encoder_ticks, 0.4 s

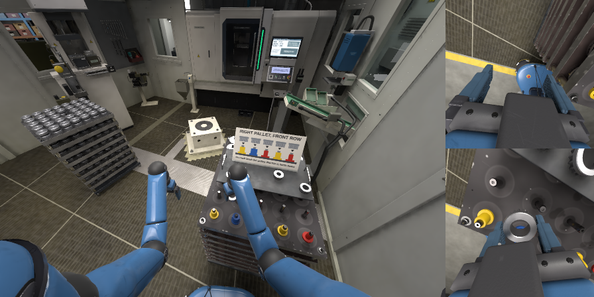R joints -25 20 100 0 -112 -4, 520 -15 222, 13 5 -99, 48 -88 1, 57. L joints 14 18 96 0 -114 -14, 519 323 178, 0 0 -100, 0 -100 0, 94. Torso joints 782. Base. Camera 114 6 911, 74 5 -67, 7 -100 0
1768,2277,3189,2044,771,2002,57,2204,2251,3137,2048,755,1892,94,782,0,0,2048

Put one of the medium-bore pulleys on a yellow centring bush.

1648,2277,3158,2044,781,2058,44,2204,2251,3138,2048,755,1892,94,782,0,0,2048
